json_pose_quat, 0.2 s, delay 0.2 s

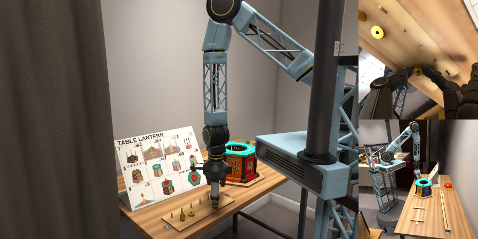R 318 313 833, 0 -1 -100, 91 -42 0, 24, tips 0 -25 176, 30 125 157, 0 22 178, -30 121 160. Base. Camera -551 699 1377, 94 -26 -21, -27 -96 -2
{"arm": {"position": [0.318, 0.313, 0.833], "rotation": [0.003, 0.844, 0.536, -0.001], "gripper": 0.024, "thumb": [0.000, -0.025, 0.176], "index": [0.030, 0.125, 0.157], "middle": [0.000, 0.022, 0.178], "ring": [-0.030, 0.121, 0.160]}, "base": [0.000, 0.000, 0.000]}

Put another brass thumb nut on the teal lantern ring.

{"arm": {"position": [0.318, 0.313, 0.831], "rotation": [0.002, 0.844, 0.536, -0.001], "gripper": 0.004, "thumb": [0.000, -0.015, 0.173], "index": [0.030, 0.117, 0.163], "middle": [0.000, 0.008, 0.174], "ring": [-0.030, 0.115, 0.165]}}
